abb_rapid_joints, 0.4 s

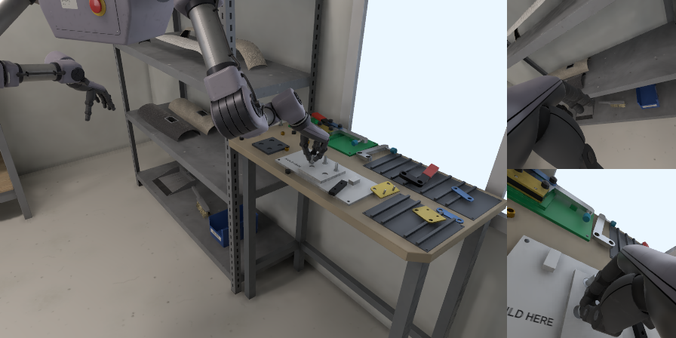R joints -33 31 110 -8 -57 70, 291 -471 46, -2 1 -100, 72 -70 -2, 0, tips 15 39 123, 21 49 124, 5 56 125, -12 42 56, -28 40 51. L joints -59 14 139 -2 -44 16, 180 300 116, 0 0 -100, -100 0 0, 96, tips 15 12 123, 26 -105 124, 5 -106 125, -16 -106 122, -40 -102 103. Torso joints 629. Base. Camera -802 -764 628, 79 36 -49, 41 -91 0
T_ROB_R: MoveAbsJ [-33.4,31.2,109.6,-8.1,-56.7,69.9], vmax, fine, tool0;
T_ROB_R: g_MoveTo 0.0;
T_ROB_R: Set_thumb [15.0,39.4,123.2];
T_ROB_R: Set_index [20.6,48.7,123.9];
T_ROB_R: Set_middle [5.0,55.9,125.2];
T_ROB_R: Set_ring [-11.7,42.3,56.3];
T_ROB_R: Set_little [-27.6,39.7,50.8];
T_ROB_L: MoveAbsJ [-59.2,14.0,139.5,-2.3,-43.6,15.6], vmax, fine, tool0;
T_ROB_L: g_MoveTo 96.0;
T_ROB_L: Set_thumb [15.0,12.0,123.1];
T_ROB_L: Set_index [25.9,-105.4,124.4];
T_ROB_L: Set_middle [5.0,-106.2,125.3];
T_ROB_L: Set_ring [-16.1,-106.3,121.7];
T_ROB_L: Set_little [-39.7,-102.0,103.2];
Set_torso [628.7];
Set_base [0.0,0.0,0.0];

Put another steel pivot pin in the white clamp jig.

T_ROB_R: MoveAbsJ [-31.6,29.8,108.1,-7.4,-57.8,67.2], vmax, fine, tool0;
T_ROB_R: g_MoveTo 0.5;
T_ROB_R: Set_thumb [16.0,55.5,116.2];
T_ROB_R: Set_index [19.5,41.5,120.8];
T_ROB_R: Set_middle [5.0,41.9,117.2];
T_ROB_R: Set_ring [-11.7,43.2,55.4];
T_ROB_R: Set_little [-27.6,40.6,50.8];
T_ROB_L: MoveAbsJ [-59.3,14.0,139.5,-2.3,-43.5,15.6], vmax, fine, tool0;
Set_base [0.0,-0.1,0.0];
